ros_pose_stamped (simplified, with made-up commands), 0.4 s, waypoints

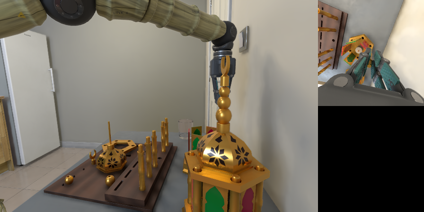R 1029 -143 252, 0 0 -100, 89 -45 0, 12. Base. Camera 637 -674 334, 27 95 -16, 96 -28 -3
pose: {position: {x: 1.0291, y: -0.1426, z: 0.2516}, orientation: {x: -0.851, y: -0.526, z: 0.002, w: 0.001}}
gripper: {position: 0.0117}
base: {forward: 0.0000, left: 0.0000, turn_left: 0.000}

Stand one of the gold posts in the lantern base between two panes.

pose: {position: {x: 1.0288, y: -0.1430, z: 0.1947}, orientation: {x: -0.853, y: -0.521, z: 0.000, w: 0.000}}
gripper: {position: 0.0080}
base: {forward: 0.0001, left: 0.0000, turn_left: 0.001}
